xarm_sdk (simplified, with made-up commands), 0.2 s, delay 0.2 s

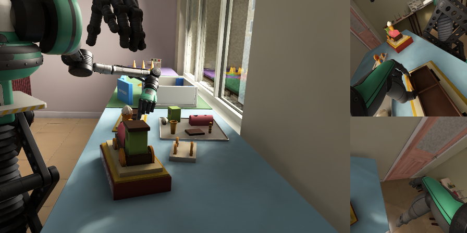R 484 52 1194, 0 0 -100, 100 0 0, 96, tips 15 -12 123, 21 106 124, 4 106 125, -13 107 122, -28 104 102. L 23 564 867, -8 -24 -97, -66 74 -13, 30, tips 15 -15 124, 14 -77 125, 6 -45 63, -10 -43 56, -22 -42 51. Base. Camera 849 -245 1198, -59 76 -27, 78 62 5
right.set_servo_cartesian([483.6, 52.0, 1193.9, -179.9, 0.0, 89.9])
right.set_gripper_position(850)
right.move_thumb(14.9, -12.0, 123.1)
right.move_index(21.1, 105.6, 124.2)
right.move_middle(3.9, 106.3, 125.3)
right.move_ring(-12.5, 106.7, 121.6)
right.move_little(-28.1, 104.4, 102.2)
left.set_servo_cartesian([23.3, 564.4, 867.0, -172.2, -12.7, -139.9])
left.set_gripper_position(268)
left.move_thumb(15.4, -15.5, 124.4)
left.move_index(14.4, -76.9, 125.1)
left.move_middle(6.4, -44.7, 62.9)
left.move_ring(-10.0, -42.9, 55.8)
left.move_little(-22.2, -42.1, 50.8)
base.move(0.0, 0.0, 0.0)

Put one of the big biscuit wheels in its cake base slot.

right.set_servo_cartesian([483.6, 52.2, 1193.9, -179.9, 0.0, 89.9])
left.set_servo_cartesian([24.3, 565.0, 868.1, -172.2, -12.7, -139.9])
left.set_gripper_position(273)
left.move_thumb(16.0, -14.3, 124.6)
left.move_index(14.5, -78.0, 125.1)
left.move_middle(6.4, -44.2, 63.6)
left.move_ring(-10.3, -42.2, 56.1)
left.move_little(-21.8, -42.2, 50.9)
base.move(-0.2, 0.0, 0.0)
